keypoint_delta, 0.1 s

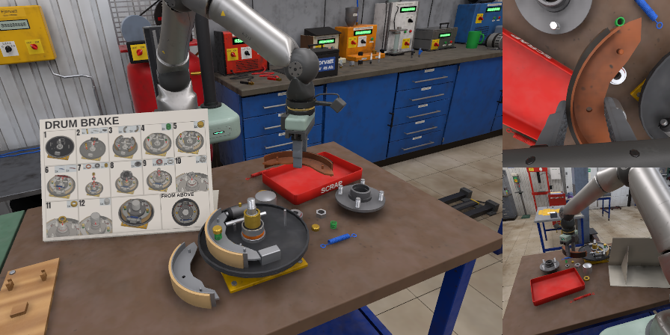R 103 347 735, 0 100 0, -36 0 -93, 41. Camera 487, -3 44 90, 100 6 0

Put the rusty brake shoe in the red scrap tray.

R517493551480500465519500537
